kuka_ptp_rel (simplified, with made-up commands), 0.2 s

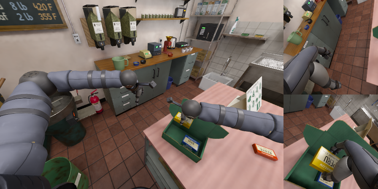R joints 85 38 -97 114 47 -92 106, 532 -153 212, 0 0 -100, 89 -46 0, 57, tips 15 9 125, 24 82 126, 6 81 126, -10 42 59, -22 41 54. L joints 98 42 -96 112 60 -75 75, 561 135 303, 0 0 -100, -100 0 0, 79, tips 15 0 125, 24 -94 126, 6 -94 125, -10 -41 66, -22 -39 59. Torso joints 755. Base. Camera 134 19 697, 75 17 -64, 23 -97 0

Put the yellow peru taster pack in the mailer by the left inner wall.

R: PTP_REL {A1 -5.14, A2 -1.86, A3 -2.12, A4 -3.02, A5 -5.46, A6 2.72, A7 2.09}
R: GRIP(42.4)
L: GRIP(79.5)
